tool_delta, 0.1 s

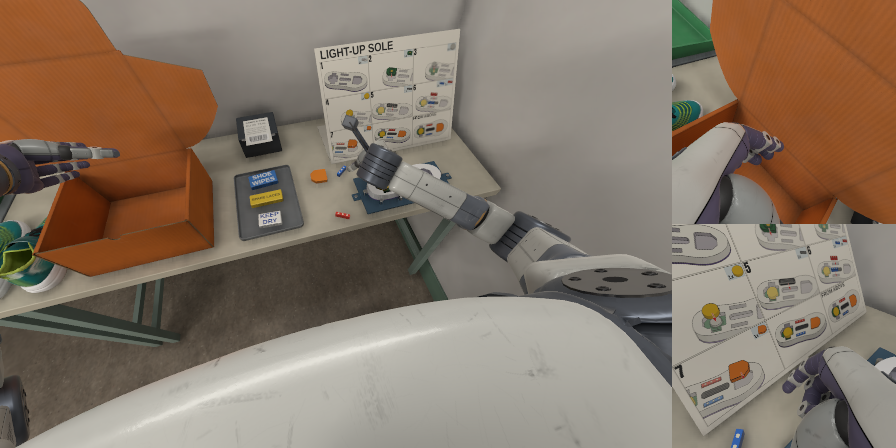R 69 499 512, -41 81 42, 70 -2 71, 41, tips 15 9 125, 15 85 125, 6 44 74, -10 40 66, -21 39 59. L -434 306 338, 44 55 71, 90 -26 -36, 96, tips 15 12 123, 21 -106 124, 4 -106 125, -13 -107 122, -28 -104 102. Base. Camera 566, 0 85 52, 100 0 0

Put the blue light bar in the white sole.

R526479530512490485501t500499500i501500500m500499499r500500500l500500499 L500500500500500500500 B500500500
